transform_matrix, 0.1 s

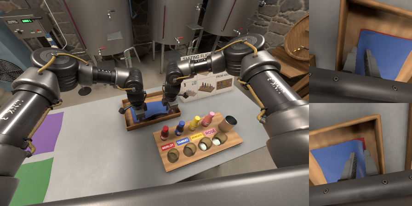R 530 -145 37, 0 0 -100, -98 -19 0, 18. L 496 33 36, 0 0 -100, 98 19 0, 18. Base. Camera 126 -9 618, 63 -7 -77, -12 -99 0
right matrix: 0.191 -0.982 -0.001 0.530 -0.982 -0.191 0.002 -0.145 -0.002 0.000 -1.000 0.037; gripper: 0.018
left matrix: -0.189 0.982 -0.004 0.496 0.982 0.189 0.000 0.033 0.000 -0.004 -1.000 0.036; gripper: 0.018
base: 0.000 0.000 0.000

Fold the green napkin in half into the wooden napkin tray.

right matrix: 0.190 -0.982 -0.001 0.526 -0.982 -0.190 0.002 -0.145 -0.002 0.001 -1.000 0.039
left matrix: -0.190 0.982 -0.004 0.492 0.982 0.190 -0.001 0.033 0.000 -0.004 -1.000 0.038
